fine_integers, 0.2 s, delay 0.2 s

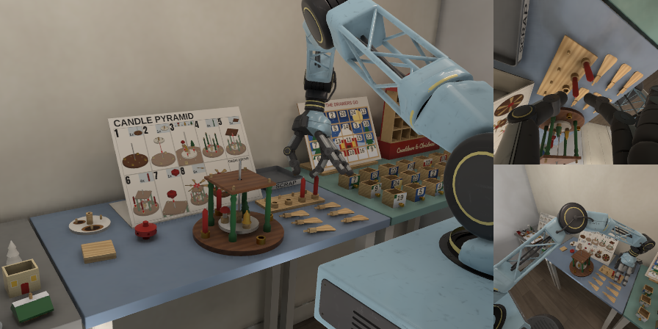R 779 -289 107, -20 28 -94, -90 -44 6, 29, tips 0 -27 176, 30 125 157, 0 25 178, -30 122 159. Camera -199 604 534, 78 -54 -30, -56 -83 3
77879,-28917,10719,-25069,15857,4879,2928,0,-2745,17551,3034,12484,15690,0,2512,17835,-3034,12234,15914

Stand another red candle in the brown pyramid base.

77090,-27748,7621,-25083,15846,4890,2977,0,-2757,17546,3034,12415,15682,0,2502,17840,-3034,12516,15644
